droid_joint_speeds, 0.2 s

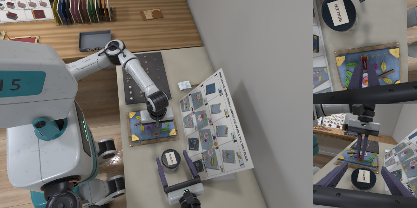R joints 81 76 -88 101 -20 60 -87, 438 -186 96, 7 95 -31, 100 -7 0, 105. L joints 102 7 -89 86 -78 93 -22, 427 -30 51, 0 0 -100, -98 19 0, 13. Torso joints 207. Base. Camera 284 -343 898, 20 45 -87, 94 -35 3

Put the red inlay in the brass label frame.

[0.00, 0.00, 0.00, 0.00, 0.00, 0.00, 0.00, 0.18, -0.04, 0.00, -0.03, 0.03, -0.04, -0.04, 0.01, 0.94, 0.000, 0.000, 0.000, 0.00]
